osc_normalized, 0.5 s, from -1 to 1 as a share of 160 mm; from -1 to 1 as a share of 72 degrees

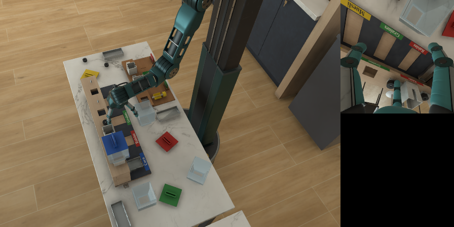R 454 60 160, -1 0 -100, -2 100 0, 144, tips 0 -84 152, 73 42 153, -63 36 156. Base. Camera 586 850 1347, -26 -49 -83, -92 38 6

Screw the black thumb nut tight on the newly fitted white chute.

[0.104, -0.120, 0.004, 0.000, 0.000, 0.000, -1.00, 0.000, 0.000, 0.000, 0.000, 0.000, 0.000, -0.065, 0.041, -0.036, -0.002, 0.000, 0.002]
